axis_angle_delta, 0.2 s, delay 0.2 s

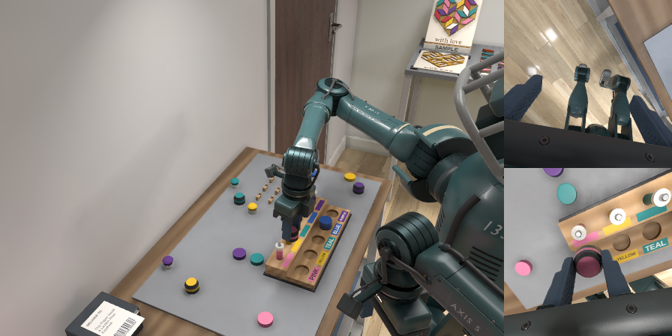R 371 -274 146, 5 -6 -100, -79 -61 0, 33. L 376 153 287, 0 0 -100, 0 -100 0, 110. Base. Camera 678 528 913, -21 -80 -56, -96 27 -3

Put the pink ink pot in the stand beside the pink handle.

right position: -2.2 2.5 -7.1; rotation: 0.77 0.63 0.06 0.4; gripper: 0.0
left position: 0.0 0.0 0.0
base: 0.0 0.0 0.0
